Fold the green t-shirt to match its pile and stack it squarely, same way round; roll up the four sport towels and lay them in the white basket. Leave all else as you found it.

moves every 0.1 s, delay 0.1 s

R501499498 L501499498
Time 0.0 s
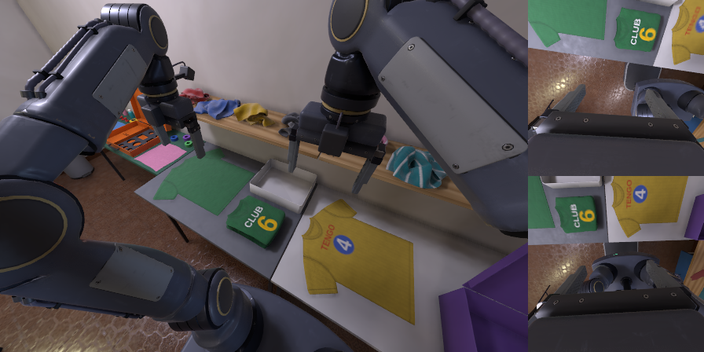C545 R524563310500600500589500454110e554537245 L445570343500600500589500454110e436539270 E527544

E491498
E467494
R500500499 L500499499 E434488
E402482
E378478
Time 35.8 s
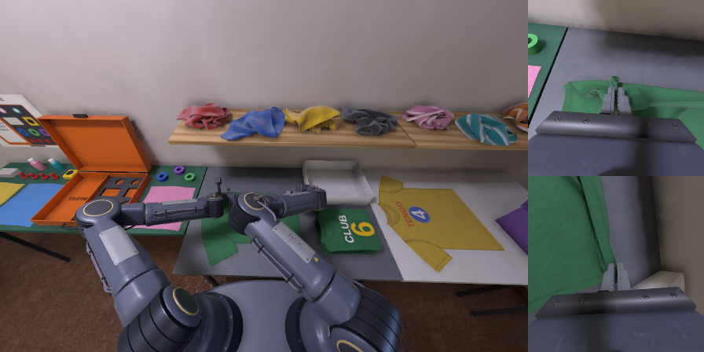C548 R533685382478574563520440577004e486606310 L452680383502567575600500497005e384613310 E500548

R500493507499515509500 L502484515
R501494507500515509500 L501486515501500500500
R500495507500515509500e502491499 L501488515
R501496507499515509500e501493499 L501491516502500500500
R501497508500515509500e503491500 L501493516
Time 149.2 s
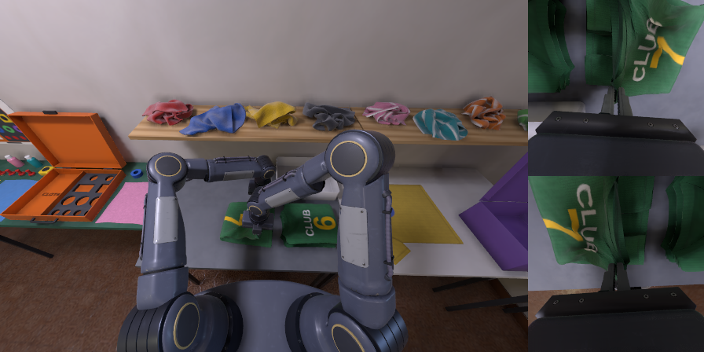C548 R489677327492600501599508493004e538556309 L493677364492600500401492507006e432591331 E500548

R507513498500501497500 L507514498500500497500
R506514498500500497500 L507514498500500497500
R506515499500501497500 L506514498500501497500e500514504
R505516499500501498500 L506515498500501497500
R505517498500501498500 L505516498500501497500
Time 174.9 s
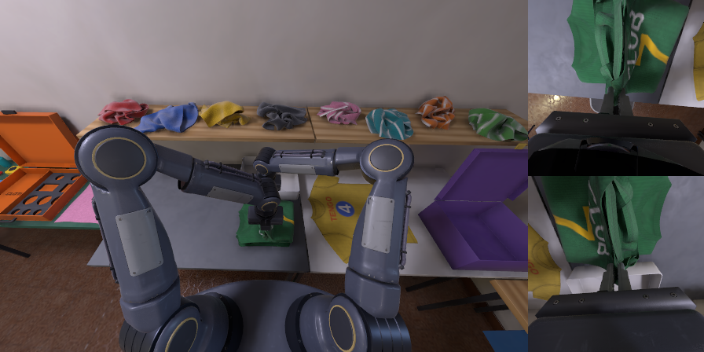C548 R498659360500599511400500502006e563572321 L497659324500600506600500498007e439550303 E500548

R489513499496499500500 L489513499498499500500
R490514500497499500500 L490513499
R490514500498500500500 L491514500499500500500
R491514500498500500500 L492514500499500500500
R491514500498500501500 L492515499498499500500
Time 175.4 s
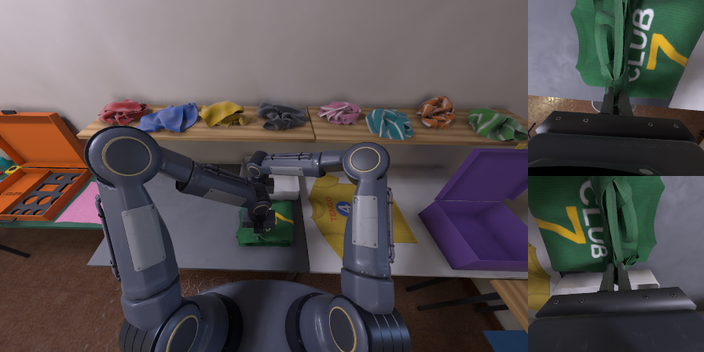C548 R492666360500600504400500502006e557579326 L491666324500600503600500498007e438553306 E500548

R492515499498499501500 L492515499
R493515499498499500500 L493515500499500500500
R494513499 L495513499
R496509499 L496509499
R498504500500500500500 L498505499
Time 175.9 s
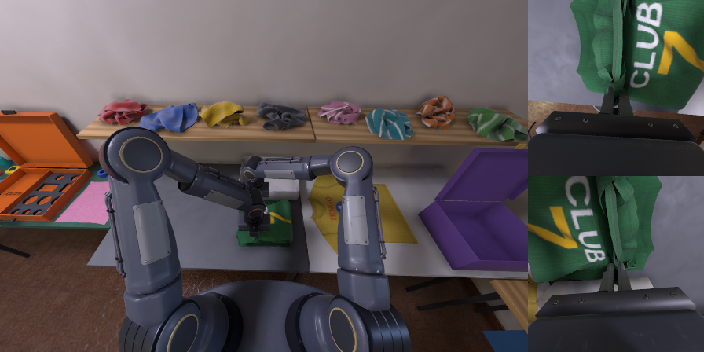C548 R488675360500600500400500501006e553585329 L487675325500600501600500499008e438557310 E500548

L499502499499499500500
hold
L500500499500500500500
hold
hold
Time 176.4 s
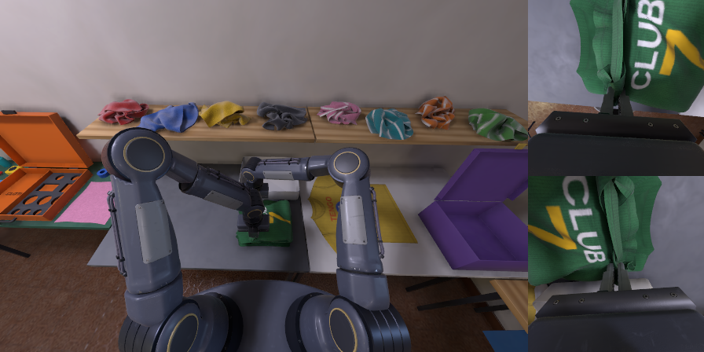C548 R487676361500600500400500501006e552585329 L487676325500600500600500499008e438557311 E500548

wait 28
R500500499500500500507 L500500499500500500506
R499500499 L498500499
R497500499500500499513 L497500499500500499513
R497500499500500498500 L496500499500500498500
R496500499500500498507 L496500499500500498515
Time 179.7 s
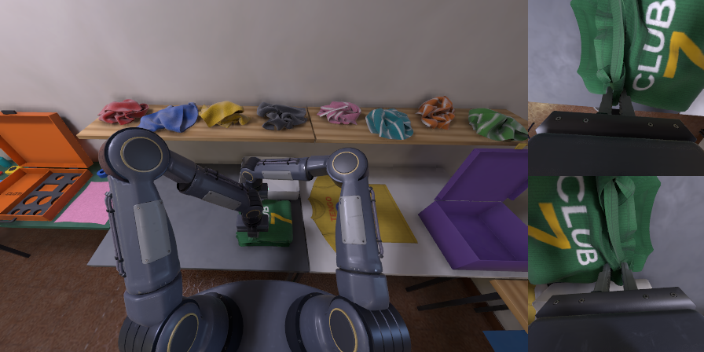C548 R486676360502600500400502501019e550586330 L486676324502600500600498499021e437557310 E500548

R496500500 L497500500500500498500
R497500500500500498506 L497500500500500498507
R498500499 L497500499
R497500499501500498507 L497500499500500499506
R497500499 L497500499500500498500
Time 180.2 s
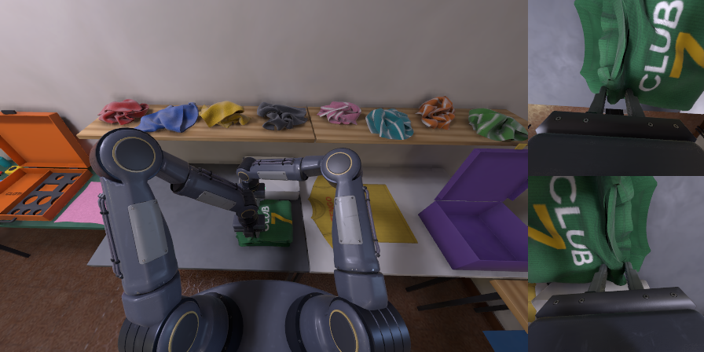C548 R484676361505600500400505501039e547586330 L484676325505600500600495499039e434557309 E500548

R496501499500500498506 L496500499500500498506
R497501499 L496501499500500498500
R497501499500500498507 L497501499500500498507
R497500499 L497500499
R497500499500500499506 L497500499500500499506
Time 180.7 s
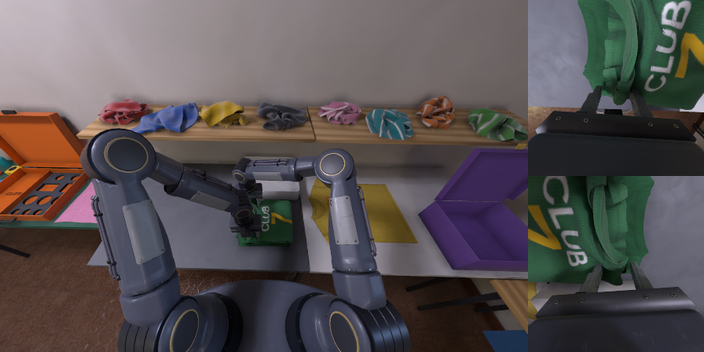C548 R483677361508600500400508501052e543587330 L482676325508600500600492499052e431557309 E500548

R497501499500500498500 L497501499500500498500
R497501499 L497501499
R498500499
hold
hold
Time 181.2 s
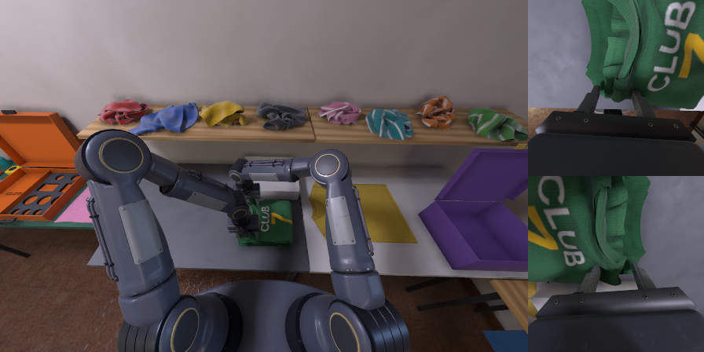C548 R481677361510600500401510501058e541588330 L481677325510599500599490499058e429557308 E500548

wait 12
R500498499 L500499499
R500492499500500501500 L499493499500500501500
R499484499500500503500 L498485499500500503500
R498476498501500506500 L496477499501500506500
R499472498501500508503 L493472498501499508503
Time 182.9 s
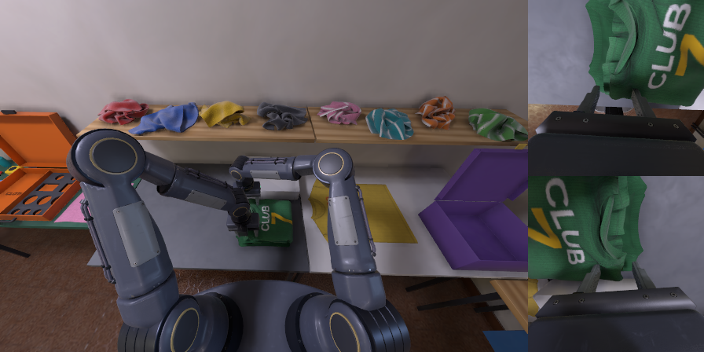C548 R481672360507600500400507501058e542586330 L480673324507600500600493499058e428555306 E500548

R504474498 L490472496500499506500
R509478499500499502506 L486475494499500502506
R517483498 L480479491
R524485498 L476482489
R526490499 L478486489
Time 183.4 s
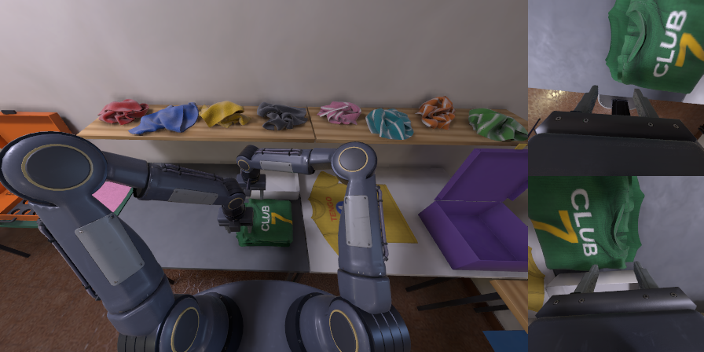C548 R488660360500600501400500500064e554577325 L471658321501600500600499500064e421547290 E500548

R520495499 L484492491500500501500
R511498499 L491496495
R504499499500501500503
hold
hold
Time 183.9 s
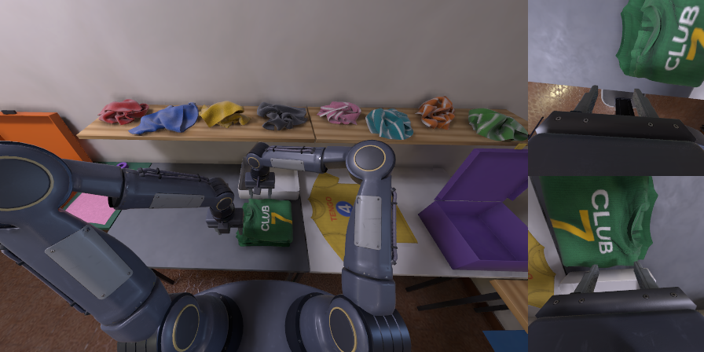C548 R493659360500600500400500501064e558575323 L466656319500600500600500500064e419545285 E500548

R500499499
hold
hold
hold
R504499498500503500500 L500500501501504499503
R508500497499507501500 L501501502501508498504
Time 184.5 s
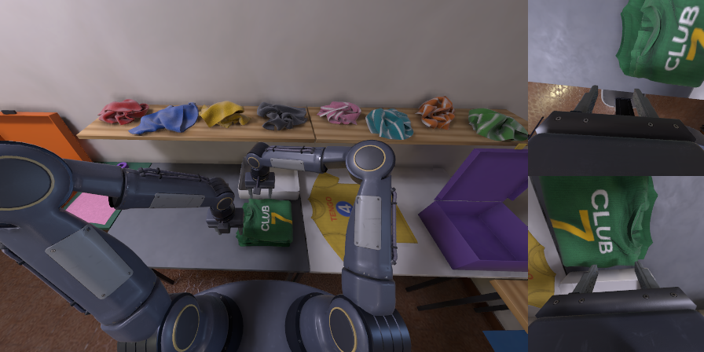C548 R493658360500600500400500502067e558575323 L466656319500600500600500499064e419545285 E500548

R511500496499512501500e511499497 L502501504501512498500
R514500495500516501503 L504502506502515497506
R514500494500517501500 L505503506502517496500
R515501493499517502505 L506503506502517496500
R514501493499517502500 L506502506502517497500
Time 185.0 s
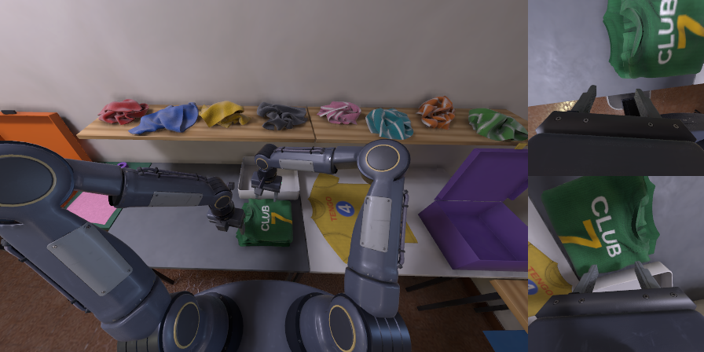C548 R500659357498600499405498530072e565572320 L468658323507600502595494470070e417547287 E500548

R513501493499516501500 L507502506501517497504
R512501493499516501500 L507503507501517497500e492510513
R513502494500517502504 L507503507502517497500
R512502494500517502500 L508504507502517496500
R511501493499517501500 L509503507502517496503
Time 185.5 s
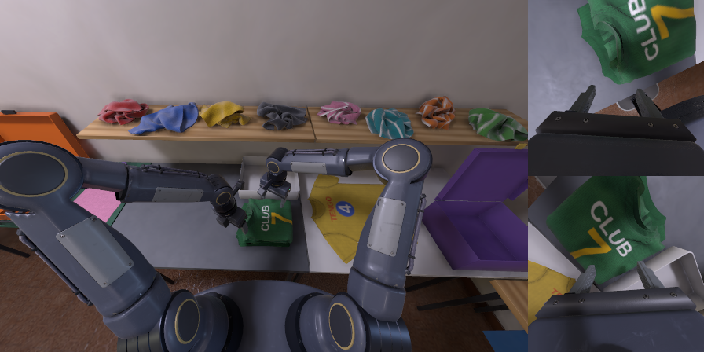C548 R507660354494600500419496559076e570568315 L472659327514599501580489441074e413551293 E500548

R510502492499517501500 L508503508502517497500
R510502492499517502503 L509503508503517497500
R510502492499517502500 L511503509504516496500
R510501491498516501500 L512503510504516496503
R509502490498516501500 L513502511504516496500
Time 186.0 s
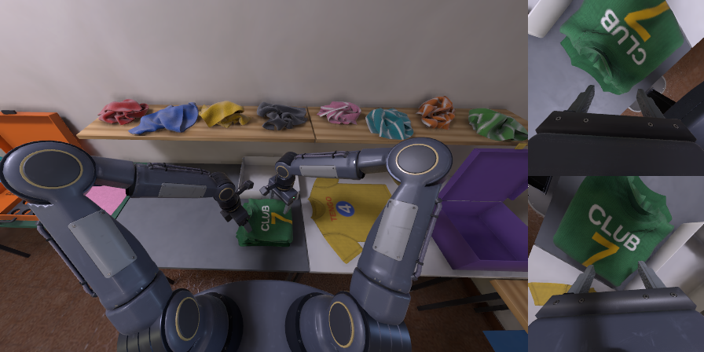C548 R512661350492600499442496581079e573564311 L477661332521598501556489418080e411557300 E500548

R510502490498517501504 L515502512505516495500
R510502489498517501500e508496493 L517502512505516495500
R509503489498517502500 L517503512505516496503
R508504490499516502500 L517503512505516496500
R508504491499517501503 L517504511505517495500
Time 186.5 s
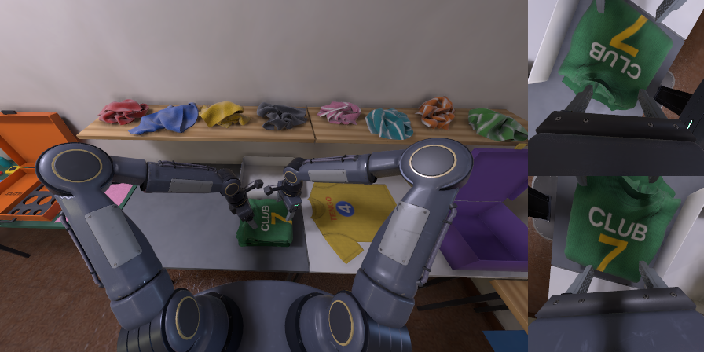C548 R517663345489599499468497595083e576562307 L485663338528596502531492405083e410563306 E500548

R506504492498517501500 L516505509505516495500
R504506493498516501500 L515506507505516496500
R503508496498515502500 L514507504504515496500
R502510497499513501500 L512510502504513496503e498520513
R501514498499508501500 L509513500503507498500e500517512
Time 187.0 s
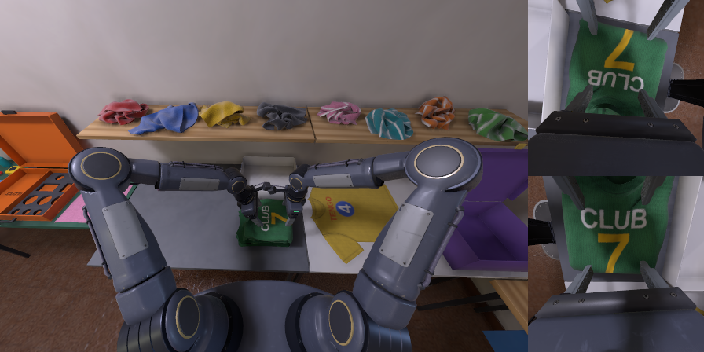C548 R520667342486599500500500600086e576560305 L494667343537593499499500400083e410574315 E500548

R499515499500503500503 L505514500e504510509
R500510499 L502510499500500500500
L501503499
L500499499500500500497
R500499499500500500503 L500499499
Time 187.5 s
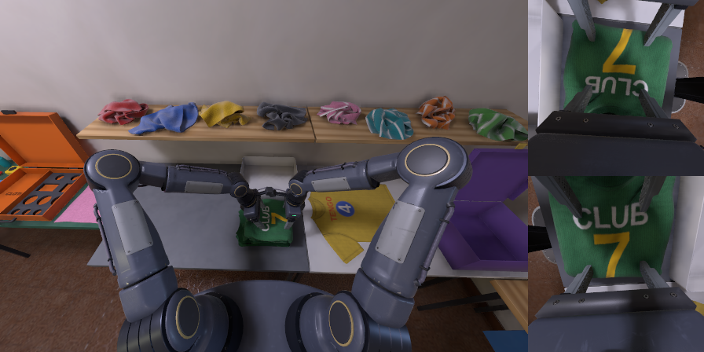C548 R520672342486599500502500600089e575562307 L496672343538593499497500400086e411577318 E500548

R500499499500500500497 L500500499500500500496
L500500499500500500509
hold
R500499499500500500509
hold
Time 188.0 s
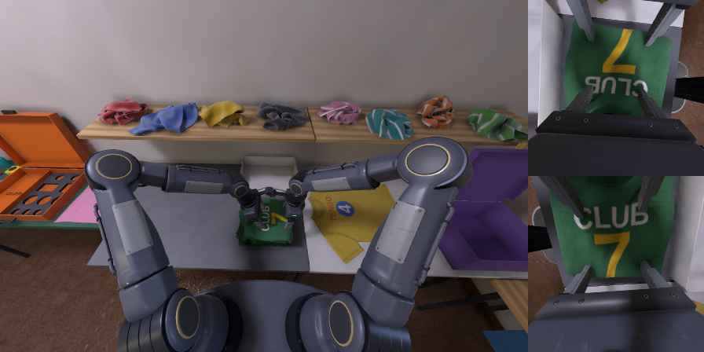C548 R520672342486599500502500600086e575562307 L496672343538593499497500400082e411577318 E500548

hold
hold
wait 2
R499500499
R499501499
R500502500
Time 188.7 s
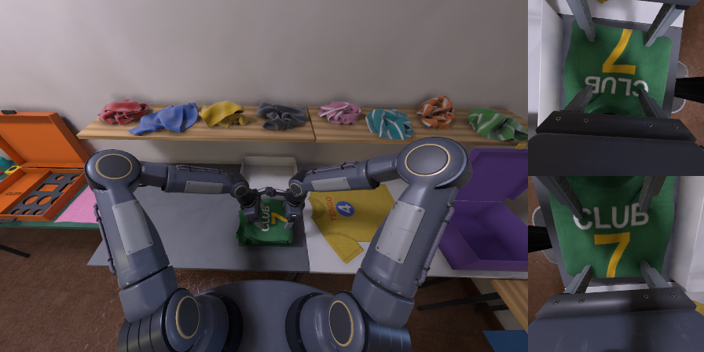C548 R519672342486599500502500600088e575562308 L496672343538593499497500400085e411577318 E500548

R500502500
R500502499
hold
R499501499
R499502499
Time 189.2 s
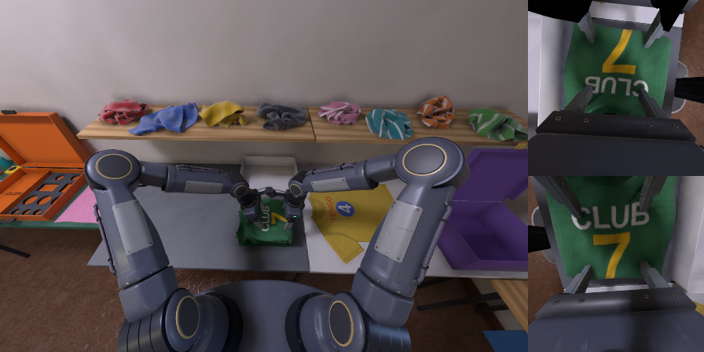C548 R519673342486599500502500600088e575562308 L496672343538593499497500400085e411577318 E500548

R500502499
R500501499
R500501499
R500502499
R500502499
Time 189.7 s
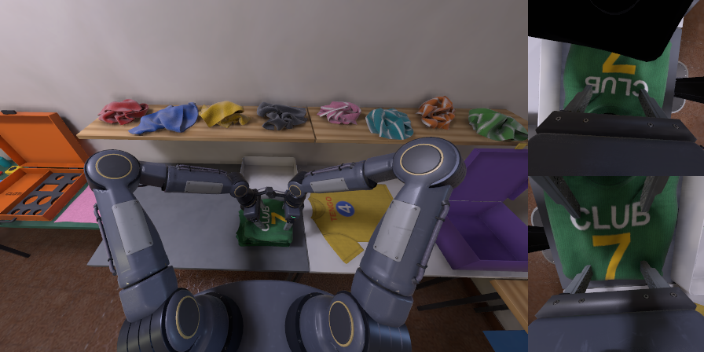C548 R519674342486599500503500600088e574563309 L496672343538593499497500400085e411577318 E500548

R500502499
hold
R499501499
R499501499
hold
